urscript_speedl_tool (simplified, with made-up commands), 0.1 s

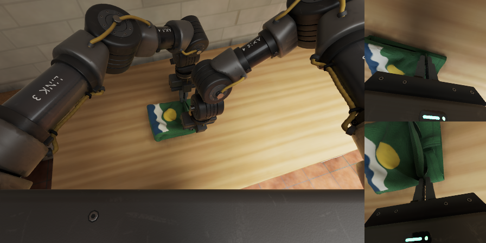R 41 586 313, -13 97 20, 96 7 27, 4. L 4 586 446, -4 99 -12, 96 7 27, 5. Base. Head 0 60. Camera 621, 0 87 50, 100 0 0

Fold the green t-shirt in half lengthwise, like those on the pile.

right: speedl(in_tool([0.013, -0.047, 0.003, 0.02, 0.00, -0.11]), a=5)
right: rq_move(245)
left: speedl(in_tool([0.023, -0.058, 0.002, -0.01, 0.00, -0.11]), a=5)
left: rq_move(245)
set_base([0.000, 0.000, -0.14])
set_head([0.00, 0.00])
